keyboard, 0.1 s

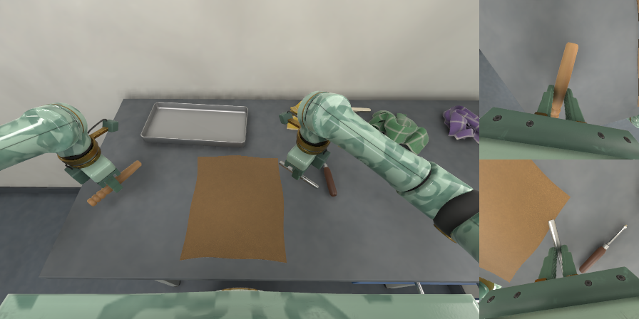R 156 489 300, 0 100 0, 67 -1 74, 11. L -322 488 265, 0 100 0, 81 0 -59, 21. Base. Head 0 55. Camera 1418, 0 82 57, 100 0 0

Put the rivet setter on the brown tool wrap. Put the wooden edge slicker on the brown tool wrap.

R> a15 r1 s6 q4 x3 L> d7 s2 e5 x6
